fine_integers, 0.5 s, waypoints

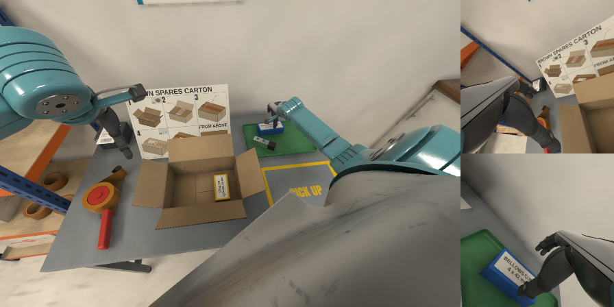R 491 -597 93, 14 -21 -97, 85 -47 23, 80, tips 15 -1 125, 21 94 126, 4 94 125. L 473 -2 356, 0 0 -100, -100 0 0, 96, tips 15 12 123, 21 -106 124, 4 -106 125. Base. Head -37 53. Camera 105 -45 646, 48 -37 -79, -60 -80 0
49083,-59708,9332,24969,14481,286,7963,1500,-50,12461,2135,9447,12578,364,9379,12506,47263,-182,35604,22221,-22207,2,9600,1522,1198,12310,2116,-10571,12422,409,-10625,12528,0,0,0,-6488,9186

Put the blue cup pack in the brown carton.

49274,-59767,3279,24974,14346,290,7962,1505,-48,12462,2133,9464,12576,366,9395,12508,47287,-190,35586,22220,-22206,-3,9600,1522,1198,12310,2116,-10571,12422,409,-10625,12528,4,23,0,-6488,9186
